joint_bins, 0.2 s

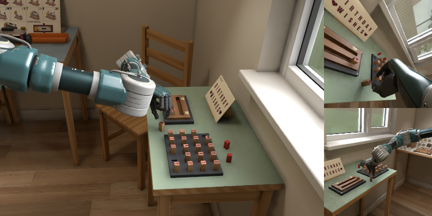R joints 67 37 -86 92 33 -116 105, 549 -246 67, -17 -30 -94, 50 -85 18, 11, tips 15 28 124, 15 65 125, 7 44 74, -10 41 66, -21 39 60. Torso joints 677. Base. Camera -125 -894 687, 61 59 -53, 71 -71 3

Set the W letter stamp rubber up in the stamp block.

122 132 141 128 134 129 146 28 128 128 128 128 128 128 128 128 128 128 128 128 128 128 128 128 128 128 128
